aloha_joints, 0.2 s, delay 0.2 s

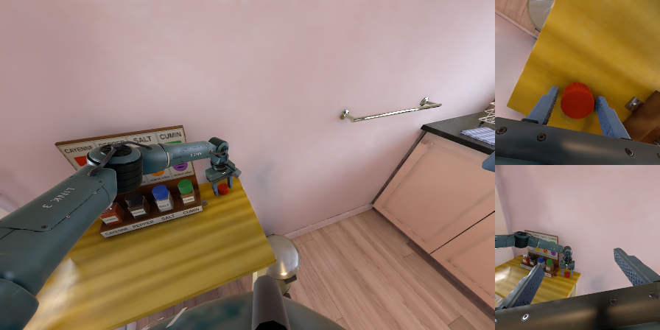R joints 29 39 48 142 -73 91 -7, 300 -256 1368, 67 74 -7, 72 -63 28, 110. L joints 82 16 -106 49 -84 71 -102, 597 160 923, 0 0 -100, -71 71 0, 60. Torso joints 502. Base. Camera 115 8 1443, 78 8 -62, 10 -100 0
[1.426, 0.284, -1.855, 0.858, -1.463, 1.240, -1.778, 0.54, 0.513, 0.686, 0.837, 2.482, -1.279, 1.587, -0.118, 1.00, 0.502, 0.000, 0.000, 0.000]

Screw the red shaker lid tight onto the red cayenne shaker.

[1.426, 0.284, -1.855, 0.857, -1.462, 1.240, -1.778, 0.30, 0.513, 0.686, 0.837, 2.482, -1.279, 1.587, -0.118, 1.00, 0.502, 0.000, 0.000, 0.000]
